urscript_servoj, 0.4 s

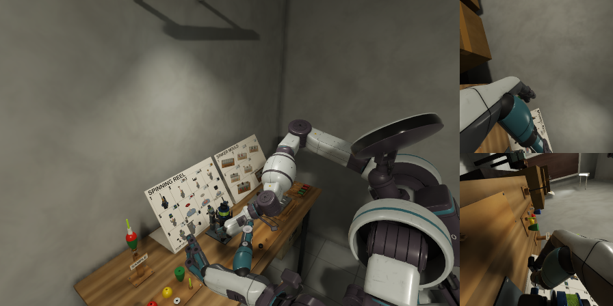R joints 139 11 -111 116 23 -54 45, 679 254 80, 73 0 -68, 13 98 14, 0, tips 20 45 153, 25 65 155, 9 56 79. L joints 29 43 74 134 89 -75 100, 450 531 409, 68 -72 12, -72 -65 24, 119, tips 21 14 152, 30 -130 154, 6 -130 154. Torso joints 293. Base. Camera 170 866 817, 54 -73 -41, -81 -58 -3
servoj([2.4210, 0.1954, -1.9420, 2.0240, 0.3973, -0.9467, 0.7774]) # right
rq_move(255) # right
set_thumb([0.020, 0.045, 0.153]) # right
set_index([0.025, 0.065, 0.155]) # right
set_middle([0.009, 0.056, 0.079]) # right
servoj([0.5088, 0.7453, 1.2849, 2.3464, 1.5602, -1.3118, 1.7501]) # left
rq_move(0) # left
set_thumb([0.021, 0.014, 0.152]) # left
set_index([0.030, -0.130, 0.154]) # left
set_middle([0.006, -0.130, 0.154]) # left
set_torso([0.293])
set_base([0.000, 0.000, 0.0000])

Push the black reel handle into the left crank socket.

servoj([2.3511, 0.2268, -1.9102, 2.0540, 0.2774, -1.0362, 0.8957]) # right
set_thumb([0.023, 0.057, 0.150]) # right
set_index([0.026, 0.061, 0.153]) # right
set_thumb([0.021, 0.013, 0.152]) # left
set_base([0.000, 0.000, 0.0004])
